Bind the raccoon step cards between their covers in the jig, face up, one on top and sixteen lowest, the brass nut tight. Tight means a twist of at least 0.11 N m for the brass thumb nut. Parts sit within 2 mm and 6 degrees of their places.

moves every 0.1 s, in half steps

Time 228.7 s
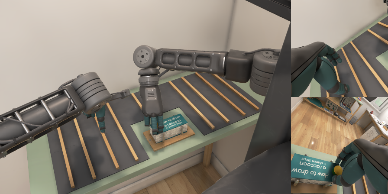C539 R500642389498600499507499400030t515524624i524570625m506570625r490540566e574587375 L456629383499600503542503409060t515491624i524415625m506415625r490460566e406576290

R499498502505392497500
R499498502505392497500e427474467
R501498503505392497500e447462475
R503498505503424497500
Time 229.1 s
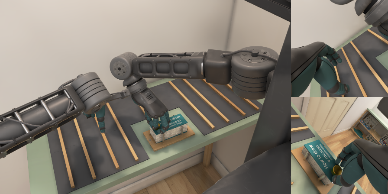C539 R500642389499600499573500432030t515524624i524570625m506570625r490540566e559581369 L456629383499600503542503409060t515491624i524415625m506415625r490460566e406576290

R501500504503466499500
R501500503
hold
hold
Rt500503500i500497500m500497500
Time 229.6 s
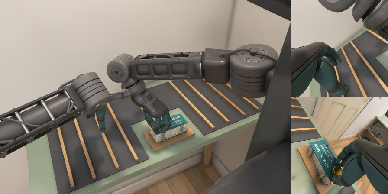C539 R500642389499600500583500444030t515524624i524570625m506570625r490540566e558580368 L456629383499600503542503409060t515491624i524415625m506415625r490460566e406576290

Rt500505500i500496500m500496500
Ri500496500m500496500
Rt500499500i500496500m500496500
Rt500499500i500496500m500496500
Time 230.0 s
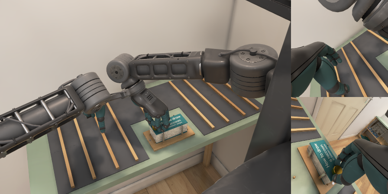C539 R500642389499600500583501444023t515527625i524565625m506565625r490540566e557580368 L456629383499600503542503409060t515491624i524415625m506415625r490460566e406576290

Ri500496500m500496500
Ri500496500m500498500
Rt500501500i499500500m499500500
Rt501506499i499499499m500498499r500500499
Rt501510498i499497499m500496499r500500497
Rt501512497i499494498m500495498
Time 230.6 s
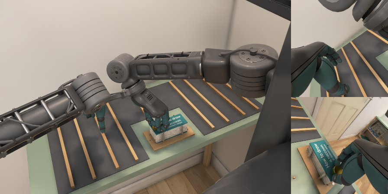C539 R500642389499600500582501443020t515527624i523563625m506563625r490540565e558580368 L456629383499600503542503409060t515491624i524415625m506415625r490460566e406576290

R500500500500526500500m500495498r500500497
R500502500500558500500t501511497i499494498m500494497r500500497e514510509
R500502500500580500500m500494498
R500500500500584500500r500500497
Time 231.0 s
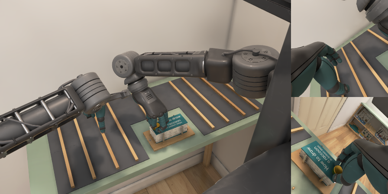C539 R500642389500600501560501420019t515528624i523562625m507562625r490540561e560582370 L456629383499600503542503409060t515491624i524415625m506415625r490460566e406576290

R500500500499584502500r500501497e556508530
R500502500499584502500
R500500500499584502500
R500502500497586501500r500501498e583510528
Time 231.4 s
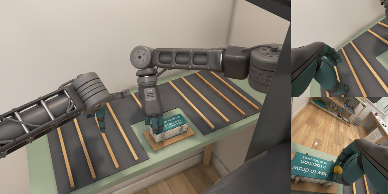C539 R500642389499600501505501400019t515528624i523562625m507562625r490541558e574584376 L456629383499600503542503409060t515491624i524415625m506415625r490460566e406576290

R500502500497586501500
R500500500500584500500
R500500500500584500500i500495499r500501499e590498514
R500502500499584502500
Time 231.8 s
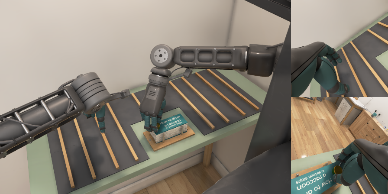C539 R500642389500600501448501415019t515528624i524562625m507562625r490542556e591584380 L456629383499600503542503409060t515491624i524415625m506415625r490460566e406576290

R502502501499584502500
R502500501499584502500e575476502
R502500501500584500500
R500500500502584501500
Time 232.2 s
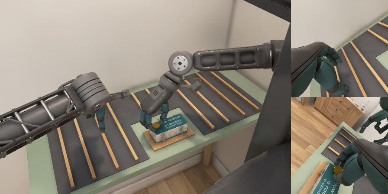C539 R500642389500600500409500459019t514528624i524562625m507562625r490543556e606580381 L456629383499600503542503409060t515491624i524415625m506415625r490460566e406576290

R500500500501576503500e528436498
R500500500499568502500
R500500500499564502500
R501502498500562500500e501478498
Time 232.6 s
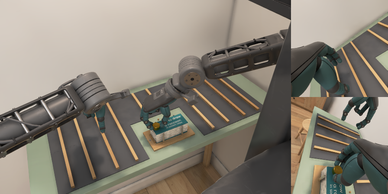C539 R500642389499600500400499502019t514528624i524562625m507562625r490543556e610567380 L456629383499600503542503409060t515491624i524415625m506415625r490460566e406576290

R501502496498562499500e508524500
R501502498498566499500e501548503
R501502498500576500500
R498502499500582500500
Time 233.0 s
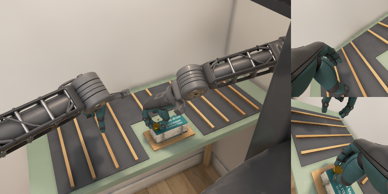C539 R500642389499600501414499552019t514528624i524562625m507562625r490543556e610573380 L456629383499600503542503409060t515491624i524415625m506415625r490460566e406575290

R498502499500586500500
R498502499501586498500t503511498e438512504
R498502499501586498500
R500502500501586498500
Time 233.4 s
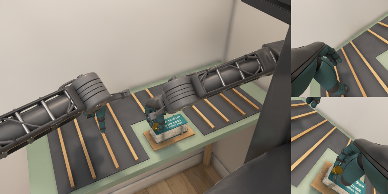C539 R499642389499600501458499591019t514528624i524561625m507562625r490543556e599576381 L456629383499600503542503409060t515491624i524415625m506415625r490460566e406576290

R500502500498586499500e422512494
R498502499498570499500 Le500494500
R498502499501540498500e464506495
hold
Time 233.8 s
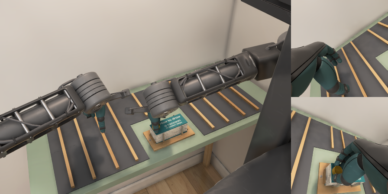C539 R499642390499600501503499600019t514528624i524561625m507562625r490543556e588577380 L456628383499600503542503409060t515491624i524415625m506415625r490460566e406575290

hold
hold
R500502500498498499500t502506499i499498500m500496499
R500502500498490499500t500501500i500499500m500499500
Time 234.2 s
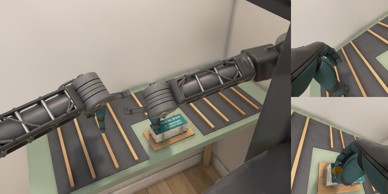C539 R499642390499600501504499600019t514528624i524562625m507562625r490543556e588578380 L456629383499600503542503409060t515491624i524415625m506415625r490460566e406575290

R500502500500456500500t500498500i500502500m500502500
R500504500500422500500t500496500i500504500m500504500
R502502501500400500500t500495500i500508500m500507500r500499502e582482505
R502498501500394500500m500506500r500499505
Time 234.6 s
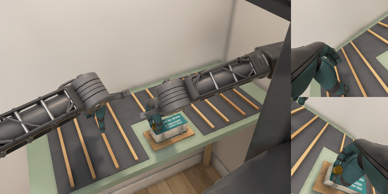C539 R499643389500600501459499591027t515524625i524566625m507567625r490542556e599576381 L456629383499600503542503409060t515491624i524415625m506415625r490460566e406575290

R502498501500394500500t500497500i500504500r500499505
R500500500500396500500t500501500m500501500r500499506e554474496 Le498500499
R499498502499410502500r500499505
R501496504499424502500t500502500r500499504e518476497
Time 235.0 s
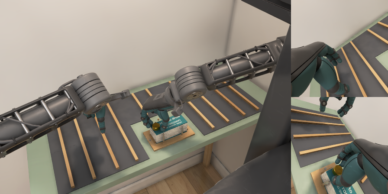C539 R499643389500600501410500543032t515523625i524570625m507570625r490541563e610571380 L456629383499600503542503409060t515491624i524415625m506415625r490460566e406575290

R501496503499432502500 Le500506500
R499496502499434502500r500500501
R497502501499434502500e497548501
R498500499500434500500e496576499
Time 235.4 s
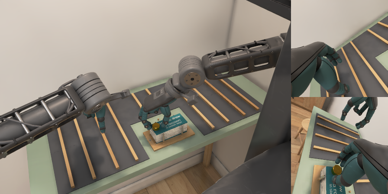C539 R499642390499600501400499497031t515524625i524570625m507570625r490540566e611574380 L456629383499600503542503409060t515491624i524415625m506415625r490460566e406576290

R501502498500430500500e484582497
R501500498500420500500
R500504500501408498500
R498498499501400498500
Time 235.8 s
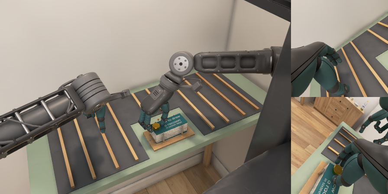C539 R500642389499600500416500445031t515524625i524570625m507570625r490540566e604587380 L456629383499600503542503409060t515491624i524415625m506415625r490460566e406576290

R498500499500394500500e397508495
R500500500502392501500
R500500500503392499500
R500500500503392499500e384484474
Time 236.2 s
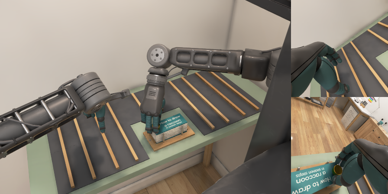C539 R500642389498600500476499403031t515524625i524570625m507570625r490540566e583588378 L456629383499600503542503409060t515491624i524415625m506415625r490460566e406576290

R500500500503392499500
R501498503503392497500
R502500501503392497500e413478462
R501500503505392497500
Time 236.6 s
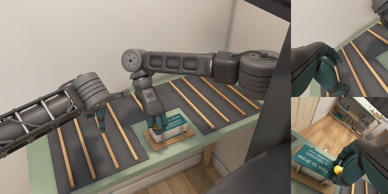C539 R500642389499600499540499408031t515524625i524570625m507570625r490540566e563584371 L456629383499600503542503409060t515491624i524415625m506415625r490460566e406576290

R501498504505400497500e455464477
R501498503503436499500
hold
hold
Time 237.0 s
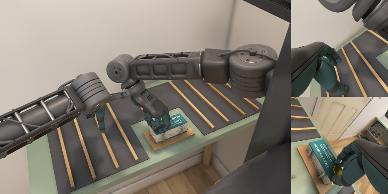C539 R500642389499600499583500444031t515524625i524570625m507570625r490540566e557580368 L456629383499600503542503409060t515491624i524415625m506415625r490460566e406576290

R501500503503500499500
Rt500506500i500495500m500495500
hold
Rt500506500i500494500m500494500
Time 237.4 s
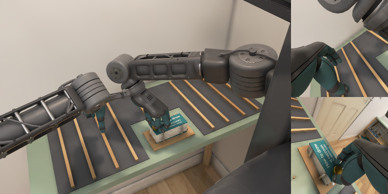C539 R500642389500600500583500444026t515526625i524567626m507568626r490540566e557580368 L456629383499600503542503409060t515491624i524415625m506415625r490460566e406576290

Rt500500499i500494500m500494500
Ri500494500m500499500
Ri500496500
Rt501507499i499499499m500497499
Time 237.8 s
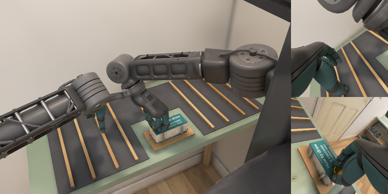C539 R500642389500600500583500444021t515526624i525561626m507564626r490540566e557580368 L456629383499600503542503409060t515491624i524415625m506415625r490460566e406576290

Rr500500497
R498500499500508500500
R498500499500536500500r500500497
R500502500499566502500t500505499i500498499r500501498
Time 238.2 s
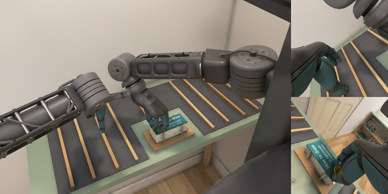C539 R500642389500600500577500436020t515528624i524563625m507564626r490540563e558581368 L456629383499600503542503409060t515491624i524415625m506415625r490460566e406576290

R500502500499584502500m499496498r500501498e540510521
R500502500500586500500
R500502500500586500500
R500502500499586502500
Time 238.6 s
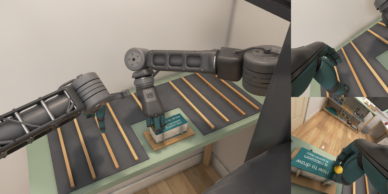C539 R500642389500600501529501404020t515528624i524563625m506564625r490541561e567583373 L456629383499600503542503409060t515491624i524415625m506415625r490460566e406576290

R498502499499586502500t500505499i499497500r500500499e583506530
R497502501497584501500
R497502501497584501500
R499500502499578502500t502505499
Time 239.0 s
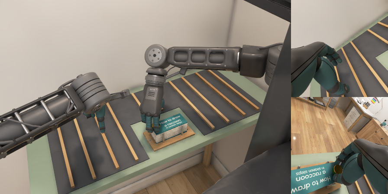C539 R500642389500600500470500405019t513529624i524564626m506563625r490541560e584585379 L456629383499600503542503409060t515491624i524415625m506415625r490460566e406576290

R500500500500550500500e554498509
hold
hold
hold
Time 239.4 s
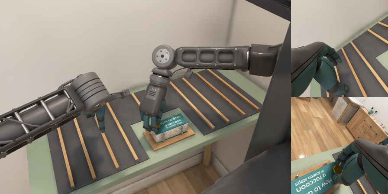C539 R499642389500600500450500413019t513528624i524563626m506562625r490541560e591584380 L456629383499600503542503409060t515491624i524415625m506415625r490460566e406576290

Rt503510498i499494498
Rt505520494i498489496m500493497
Rt506531488i497483494m500487495r500500499
Rt506534486i497482493m500486494r500501498
R501500498500506500500m499487494r500501497
R503500499500526500500t506532487m499487494
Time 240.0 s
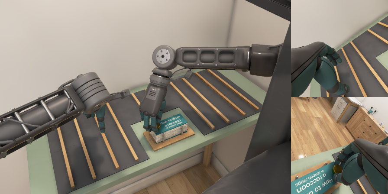C539 R499642389500600500449500414016t513530624i525562625m507561625r490542558e591584380 L456629383499600503542503409060t515491624i524415625m506415625r490460566e406576290

R502500501500546500500t506530488m499488494r500501498
R502498501499558502500t507527489i496484494m500489495e560490504
R500498500499560502500t509525491i497486495m499490496
R500498500499560502500t510523492i497487495m499491496
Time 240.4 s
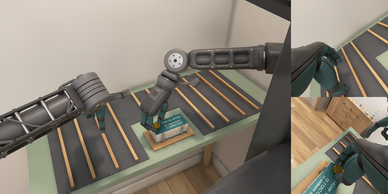C539 R500642389499600500422500438016t510530624i524562625m507562625r490543556e601583380 L456629383499600503542503409060t515491624i524415625m506415625r490460566e406576290

R500498500500560500500t511522493i497488496e546474500
R500498500500560500500t511521493m500491497
R499498502500554500500t512520494m500492497
R499498502499534502500i497488496
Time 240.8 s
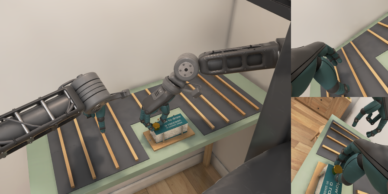C539 R500642389500600501403500476017t511530624i524562625m506562625r490543556e609578380 L456629383499600503542503409060t515491624i524415625m506415625r490460566e406576290

hold
R500498500500504500500t512520494
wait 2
Rt513520494
hold
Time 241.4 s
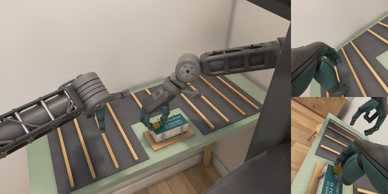C539 R500642389499600501402499479017t511530624i524562625m506562625r490543556e610577380 L456629383499600503542503409060t515491624i524415625m506415625r490460566e406576290

R498498499t513521493
hold
hold
Rt508522493
R498498499500498500500t504511497i499494498m500496498
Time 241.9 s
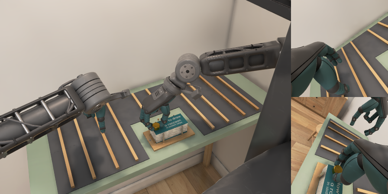C539 R500642389499600501402500479018t516529624i524562625m506562625r490543556e609577380 L456629383499600503542503409060t515491624i524415625m506415625r490460566e406576290

R498498499500490500500t500499500i500501500m500501500
R498498499500462500500t500498500i500503500m500502500e484538499
R500498500500430500500t500496500i500504500m500504500
R501500498500406500500t500495500i500507500m500507500r500499503
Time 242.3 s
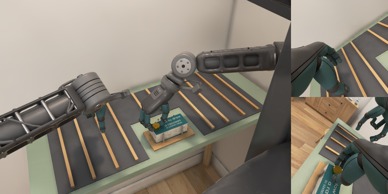C539 R500642389499600501411500455023t516526625i524565625m506565625r490543556e606583380 L456629383499600503542503409060t515491624i524415625m506415625r490460566e406576290

R501500498500394500500m500505500r500499505e411522497
R499500497501390498500t500499500i500503500m500503500r500499505
R498500499501388498500r500499505
R500500500501388498500r500499504e379482477
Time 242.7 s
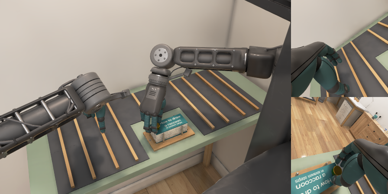C539 R500642389499600500466500406031t516523625i524570626m506570625r490542562e586586379 L456629383499600503542503409060t515491624i524415625m506415625r490460566e406576290

R502500501501390498500r500499504
R502498501503390499500
R501502498503392497500
R500500500503424497500
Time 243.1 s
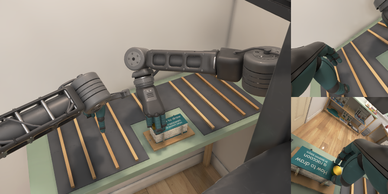C539 R500642389498600499541500409031t516523625i524570626m506570625r490541566e565583372 L456629383499600503542503409060t515491624i524415625m506415625r490460566e406576290

R501500503503466497500
hold
hold
hold
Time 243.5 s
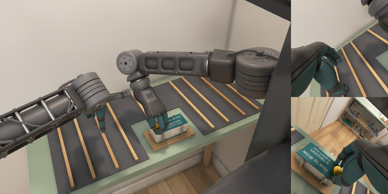C539 R500642389499600500554500416031t516523625i524570626m506570625r490541566e562583371 L456629383499600503542503409060t515491624i524415625m506415625r490460566e406576290

hold
hold
R500502500
hold
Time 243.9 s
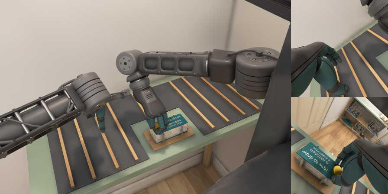C539 R500642389500600500554501416031t516523625i524570626m506570625r490541566e562583371 L456629383499600503542503409060t515491624i524415625m506415625r490460566e406576290

hold
R500500500500498500500
hold
Rt499506500i499494500m500495500
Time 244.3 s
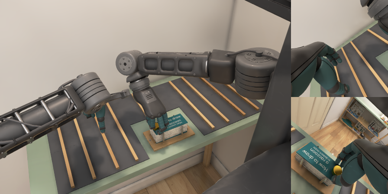C539 R500642389500600500555500416031t516523625i524570626m506570625r490541566e561583370 L456629383499600503542503409060t515491624i524415625m506415625r490460566e406576290

hold
Rt500506500i500494500m500495500
Rt500500499i500494500m500495500
Ri500499500m500495500
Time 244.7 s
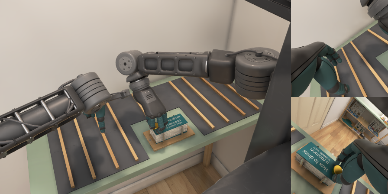C539 R500642389500600500555501416021t515527625i524564626m506564625r490541566e561583370 L456629383499600503542503409060t515491624i524415625m506415625r490460566e406576290

Rm500497500
Rt501507499i499497499m500500499
Rr500500498
R500500500500512500500i500496499r500500497
R500500500500540500500m500498499
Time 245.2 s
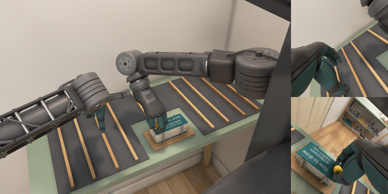C539 R500642389500600500554501416020t515528624i524563626m506564625r490541565e562583371 L456629383499600503542503409060t515491624i524415625m506415625r490460566e406576290

R500500500500566500500t500505499r500500497e545508523
R502502501499578502500
R500500500499578502500
R500500500497578501500t503505499e578508525
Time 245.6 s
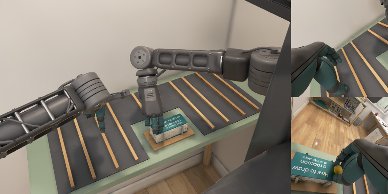C539 R500642389499600501506501400020t513528624i524562626m506563625r490541561e574585376 L456629383499600503542503409060t515491624i524415625m506415625r490460566e406576290

R500500500497578501500t504506499r500501499
R499500502499578502500
R500500500499568502500t504506499
R500500500499540502500i499496499
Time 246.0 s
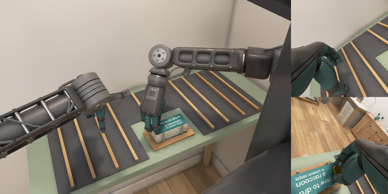C539 R500642389499600501455500411020t514528624i524563626m506563625r490542560e589587379 L456629383499600503542503409060t515491624i524415625m506415625r490460566e406576290

hold
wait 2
Rt503512497i498494498m500495498
Rt504524492i497488496m499490496
Rt505535485i497482493m499484493r500500498
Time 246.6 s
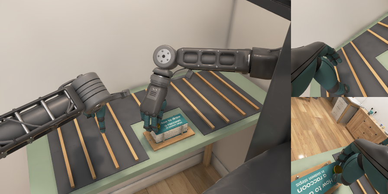C539 R500642389499600501450500414018t515529624i524562625m506562625r490542560e591587379 L456629383499600503542503409060t515491624i524415625m506415625r490460566e406576290

Rt505535485i497481493
R498498499500508500500r500501497e508490502
R498498499500530500500t505533486i496483493
R499498502500550500500t505531487i497484494m500487494r500501498
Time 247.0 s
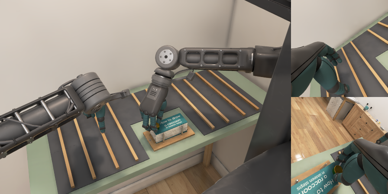C539 R500642389499600501439500421017t512530624i524561625m506562625r490543557e594586380 L456629383499600503542503409060t515491624i524415625m506415625r490460566e406576290

R499500502498558499500t506528490i497486495m500488495
R499500502500560500500t509525491i497488495m500488495
R497498501499560502500t511523492i497489496m499488495e547480502
R499498502499560502500t512521494i497490497m499489496
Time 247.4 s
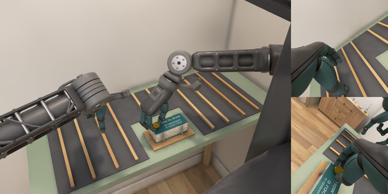C539 R500642389500600500415500447016t509530624i524560625m506563625r490543556e604584380 L456629383499600503542503409060t515491624i524415625m506415625r490460566e406576290

R499498504500560500500t513520494i498491497m499490496
R499498502500552500500t513519494
R500498500500532500500t512518495m500495498
Rt510516495i497486495m501501500
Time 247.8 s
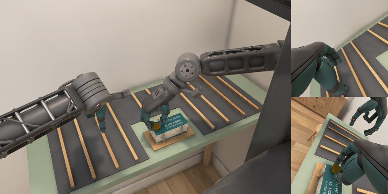C539 R500642390499600500402500480013t513531624i525564626m505556623r490543556e610580380 L456629383499600503542503409060t515491624i524415625m506415625r490460566e406576290

R499502497500502500500t510518495i497485495m501502501
hold
Rm500497499
R499502496500498500500t506511497i498491497m500498499
R499502496500496500500t501502500i499498500m500500499
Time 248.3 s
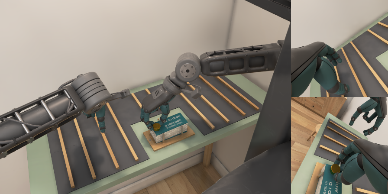C539 R499642390499600501402499479014t513531624i525563626m506556623r490543556e610580380 L456629383499600503542503409060t515491624i524415625m506415625r490460566e406576290

R500502494500482500500t500498500i500502500m500503501
R500502494501452498500t500496500i500504500m500505501e475540499
R499502496499422497500t501494499i500508499m500510501r500499501
R499502497498406499500t502494500i499506499m500511501r500499505
